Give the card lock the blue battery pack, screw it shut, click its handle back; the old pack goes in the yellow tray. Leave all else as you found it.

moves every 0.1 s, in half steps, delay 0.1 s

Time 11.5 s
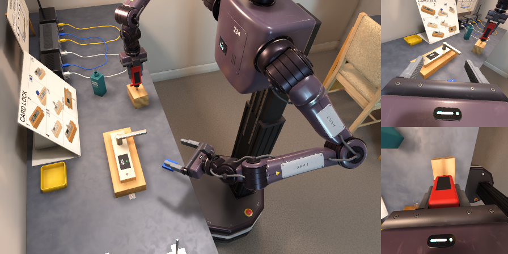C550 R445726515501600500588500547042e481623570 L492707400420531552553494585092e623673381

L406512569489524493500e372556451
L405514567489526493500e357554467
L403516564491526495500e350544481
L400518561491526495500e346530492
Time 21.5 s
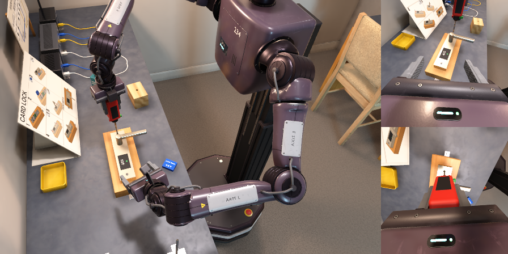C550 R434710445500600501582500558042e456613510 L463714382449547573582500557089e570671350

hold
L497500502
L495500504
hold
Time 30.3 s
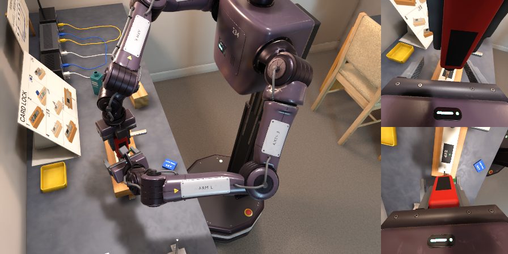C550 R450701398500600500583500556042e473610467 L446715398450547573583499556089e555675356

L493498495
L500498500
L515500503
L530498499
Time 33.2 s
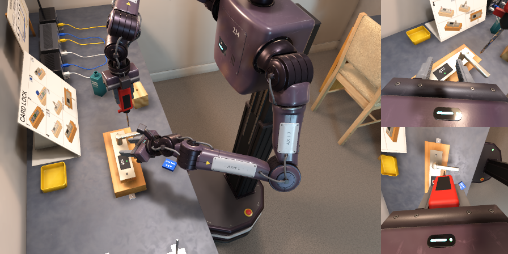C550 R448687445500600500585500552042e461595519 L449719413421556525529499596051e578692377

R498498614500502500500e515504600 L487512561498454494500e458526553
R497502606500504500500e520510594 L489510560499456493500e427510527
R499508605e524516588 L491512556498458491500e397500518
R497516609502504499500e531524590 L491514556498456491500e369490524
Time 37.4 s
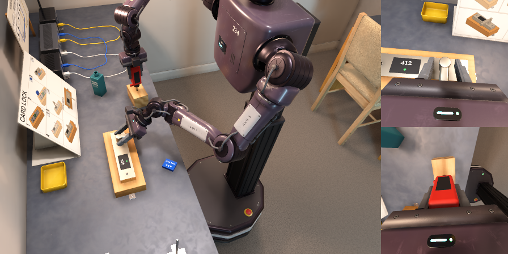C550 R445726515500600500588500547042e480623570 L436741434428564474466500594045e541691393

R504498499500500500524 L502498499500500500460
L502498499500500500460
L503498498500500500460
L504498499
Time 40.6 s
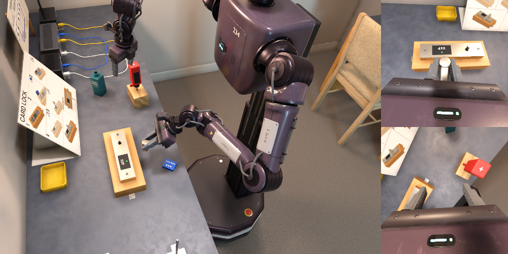C550 R437696487481598507545503589080e467602549 L470728416423562485481499598023e569680358

R490500465496448518500 L606508447498512501500
R492500468496450518500 L606506450500512503500
R492500471494450518500 L606506450500512503500
R493500472492450516500 L606508450500512503500
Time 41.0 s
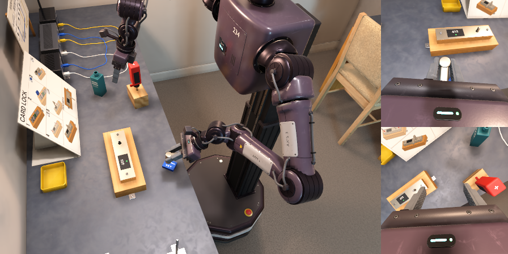C550 R435696479468595495506507600083e468604552 L493730404421561492490500599023e587662346

R495500474491450517500e518534542 L606508450500512503500
R496500475491450517500 L604506448500512503500
R497500477490450516500 L603506450500512503500
R497502477488450514500e530542548 L603508450500512503500
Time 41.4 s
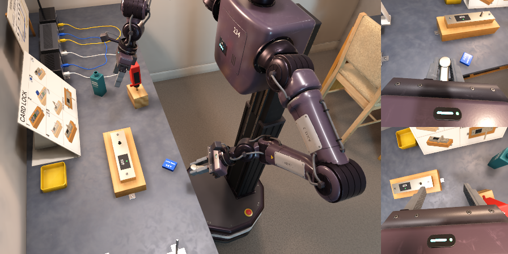C550 R433696473462589475468512594083e473611561 L516732393419559500499500600023e598641341

R498500478487450516500 L601508451500512503500
R500500480488450517500 L594506454500512503500
R500500480488450517500 L572504466500508503500
R501502479487450516500 L547502478500504500500
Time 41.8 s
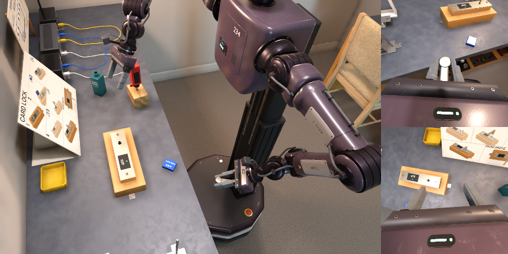C550 R433697468464583456437514577083e478617568 L535733383419558506507500600023e601631340

R502500480487450516500e516526518 L523500490500502500500
R501500482487450516500e509518508
R502502483488450514500
R504498482487450516500
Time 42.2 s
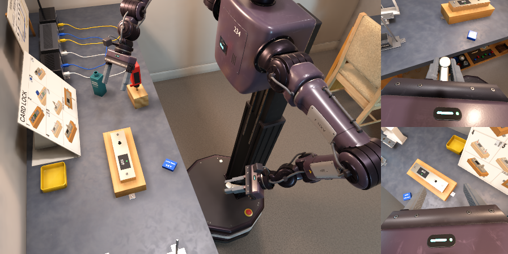C550 R433697464476574438412511547083e482621571 L542733380418557508510500600023e601628340

R506500482488452514500
R506500485488456514500
R506500488490466510500
R503500495495476507500
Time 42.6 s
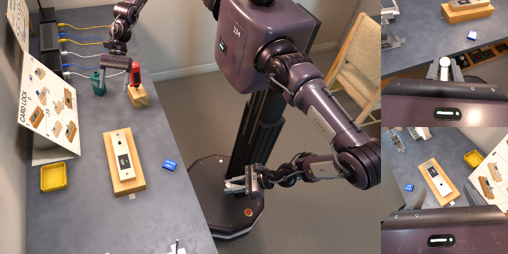C550 R433698459495566425400502509083e479622569 L541733380418557508510500600023e601628340

R503498498498488504500
R503498500
hold
hold
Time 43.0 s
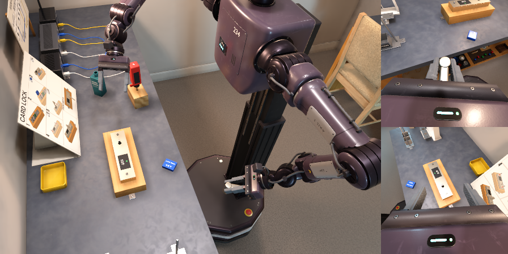C550 R434697459499564423400500501083e478622568 L541733380418557508510500600023e601628340

hold
L501500502
R500500503 L500500503
R501500504 L501500504
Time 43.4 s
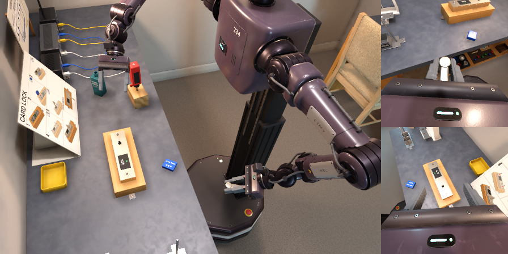C550 R434698459499564423400500501083e478622568 L541734380418557508510500600023e601628340

R501500504
hold
hold
B500500501
B500497509
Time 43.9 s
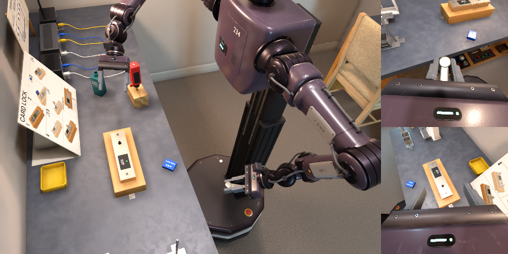C550 R433698459499564423400500501083e478622568 L541734381418557508509500600023e601629340

B499493524
L501498502 B498488541
B497484555
B497481563
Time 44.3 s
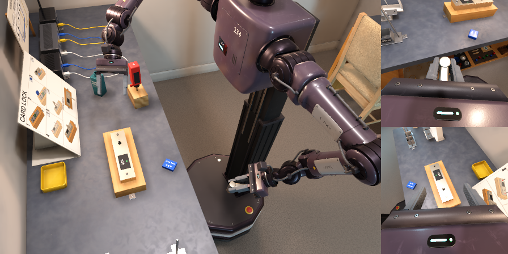C550 R434698452504564424400500494083e471622564 L547734381418557503503499600023e609629346

B497480566
B497481564
B497484557
B498487546
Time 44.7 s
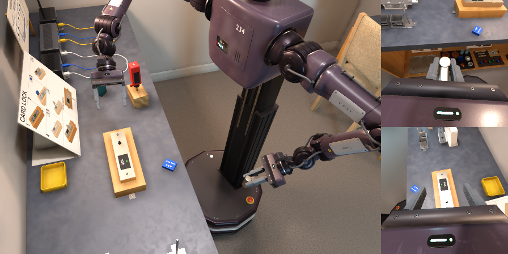C550 R437698433521564426404500473083e448622549 L563734389419557484481500598023e634629369

B499491530
B499496513
hold
hold
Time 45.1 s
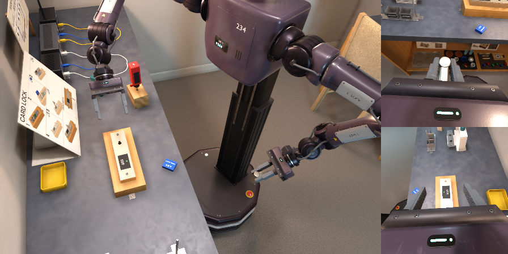C550 R440698427526564428406500465083e443622544 L569734392421557478473500596023e639629375

hold
hold
hold
hold
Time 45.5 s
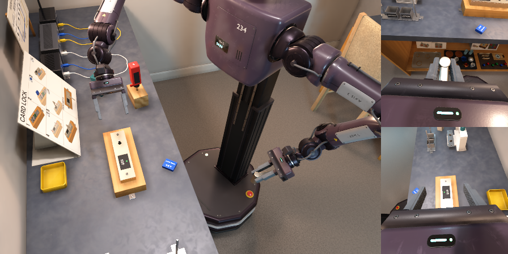C550 R440698427526564428406500465083e443622544 L569734392421557479474500596023e639629375

R501504502 L501504502
R501516502e499518498 L501516502e500516500
R501530502e499534498 L501530502e500530500
R501540502e499538498 L501540502e500540500
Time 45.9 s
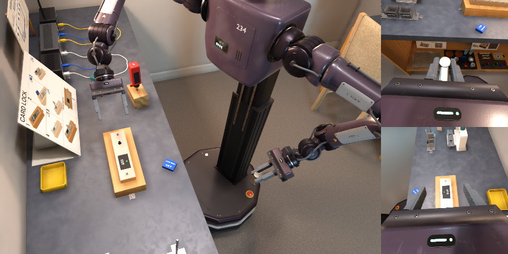C550 R440701427526564428406500465083e443626544 L569737392421557479474500596023e639633375

R500548503e498540494 L501548502e500548500
R501548502e498546497 L501548502e500550500
R502544503e499546498 L501544502e500544500
R502538503e499540498 L501536502e500538500
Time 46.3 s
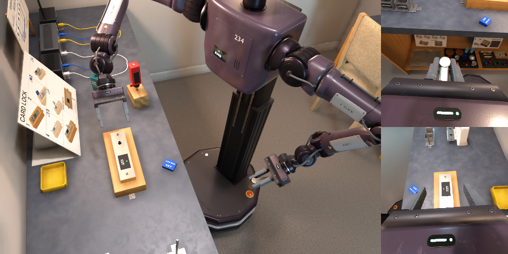C550 R440711427526564428406500465083e443635544 L569747392421557479474500596023e639643375

R500536503e499538498 L501536502e500536500
R501538502e498538497 L501538502e500538500
R501536502e498536497 L501536502e500536500
R501528502e499532498 L501530502e500530497
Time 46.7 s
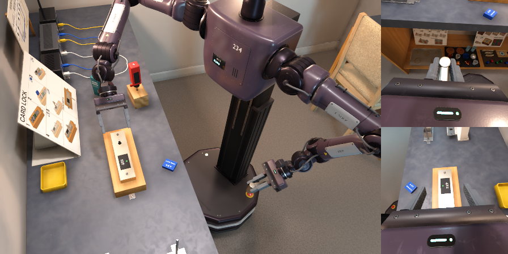C550 R440720427526564428406500465083e443644544 L569756392421557479474500596023e639652375

R501530502e499534498 L501530502e500532500
R501534502e499536498 L501532502e500534500
R500536503e499536498 L502536503e500536500
R500534503e499536498 L501534502e500536500
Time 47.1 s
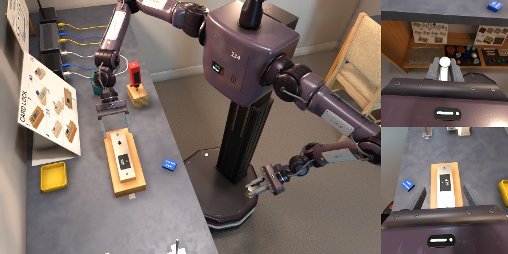C550 R440726427526564428406500465083e443649544 L569762392421557479474500596023e639657375

R501532502e499534498 L501532502e500532500
R501530502e499534498 L501530502e500530500
R501522502e500530500 L501522502e501522502
R501512502e501520502 L501510502e501510502
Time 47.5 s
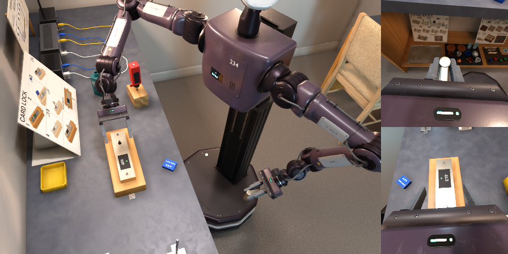C550 R440734427526564428406500465083e443659544 L569770392421557479474500596023e639666375

hold
hold
hold
R501500502
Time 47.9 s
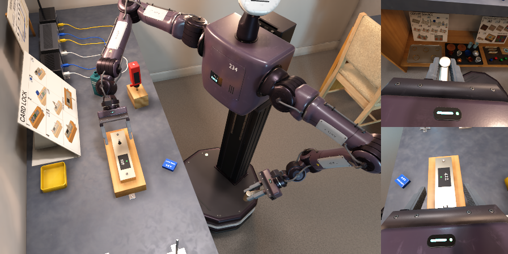C550 R440735427526564428406500466083e443660544 L569771392421557479474500596023e639666375

R501500502500500500496
R503512498
R507526489500500500492
R510542480
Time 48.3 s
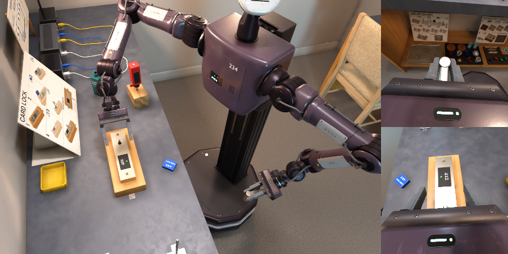C550 R441738426526564428406500465079e442660542 L569771392421557479474500596023e639666375

R510552474500502500495
R510550480
R507540489
R505530496
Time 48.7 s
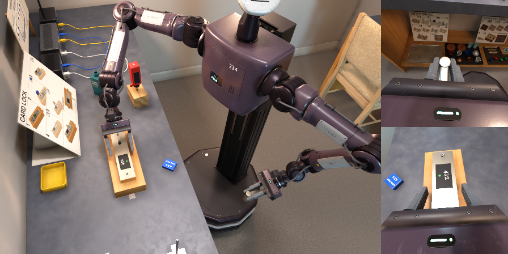C550 R442749421526565428406500466074e439664535 L569771391421557479474500596023e639666375

R503520500
R501510502
hold
hold
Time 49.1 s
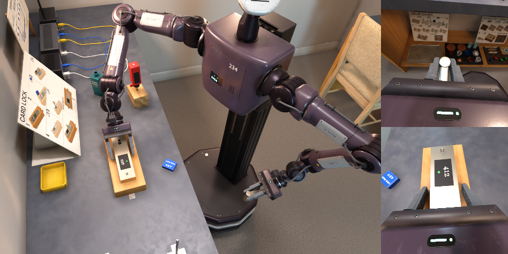C550 R443752421526564428406500466074e439665534 L569771392421557479474500596023e639666375

R501498502500500500460
R501498502500500500460
R501500502500500500460
hold
R500498503500500500460
R501498502500500500490
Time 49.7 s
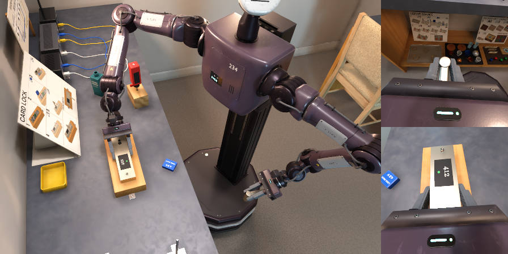C550 R443752420526565428406500466058e439665534 L569771392421557479474500596023e639666375

R501498502500500500490
R501498502500500500490
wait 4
R501480502
R501460502
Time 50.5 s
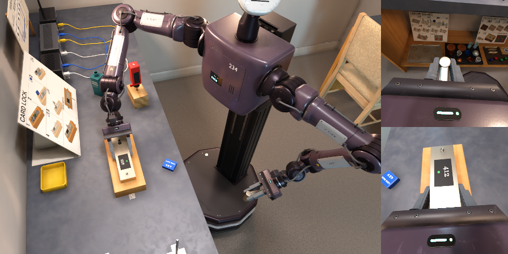C550 R443752421526565428406500466058e439665534 L569771392421557479474500596023e639666375

R500436500
R497424500
R481442479e497476487
R460476455
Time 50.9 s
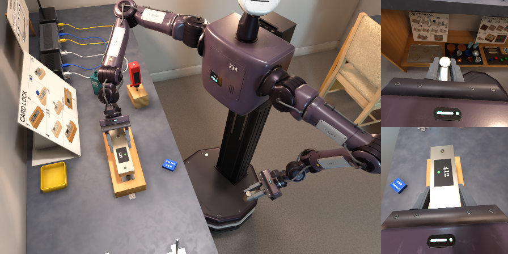C550 R441737419525565428406500467058e440660536 L569771392421557479474500596023e639666375

R440512433
R430538420
R427548417
R428548422
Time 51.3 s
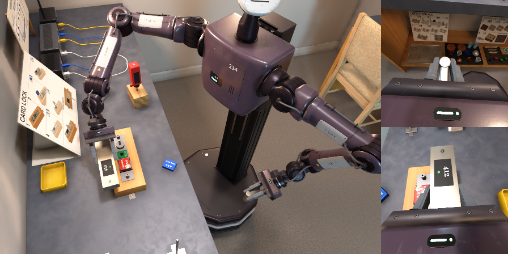C550 R428743404527565429406501466058e436661522 L569771391421557479474500596023e639666375

R437556433
R451562447
R472560471
R488552491
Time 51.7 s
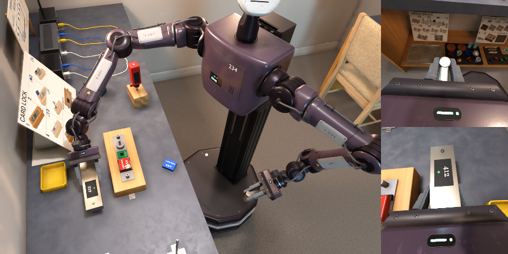C550 R416757390526565429406501466058e438674497 L569771391421557479474500596023e639666375

R497536502
R501522504498500501520
R501508502
hold
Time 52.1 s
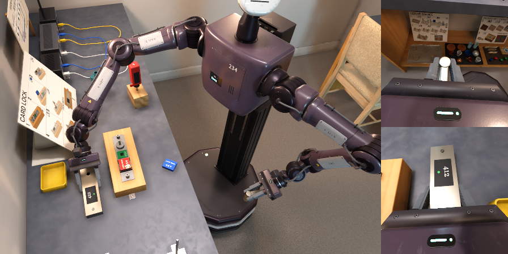C550 R415763389526564428406500466058e439677495 L569771392421557479474500596023e639666375

hold
hold
hold
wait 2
R501480507
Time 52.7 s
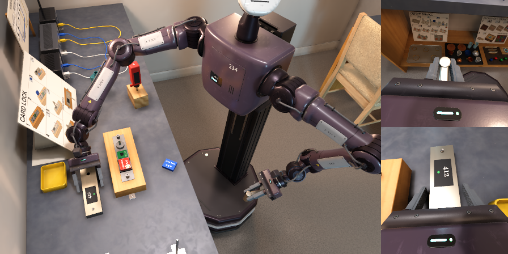C550 R415763389526564428406500466078e439678494 L569771392421557479474500596023e639666375

R499458511
R501432514
R510422520500500500489
R530418532503500500500
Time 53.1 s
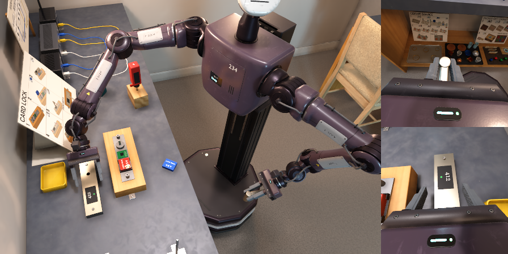C550 R416750392525564428406499466078e437669502 L569771392421557479474500596023e639666375

R555424544506500501486
R576444552507500502500e497450571
R590470559507500502500e504462566
R590500559506498501500e505482558
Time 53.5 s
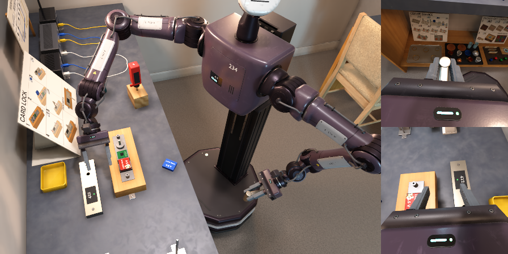C550 R429739401524568430406499467064e436660514 L569771392421557479474500596023e639666375

R582520555506498501500e506502543
R561524541
R539518527503500500500
R521510514
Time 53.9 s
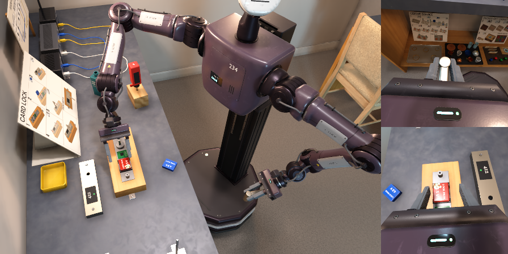C550 R445743412524570433406500467064e437659526 L569771392421557479474500596023e639666375

hold
hold
hold
R503510498500500500496
R505524491500500500494
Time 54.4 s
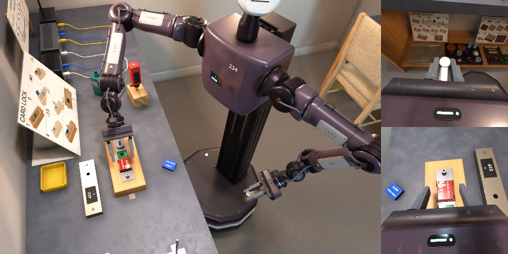C550 R446743412524571433406500467064e437659525 L569771392421557479474500596023e639666375

R505530491
R505526493
R503520498
R502514499
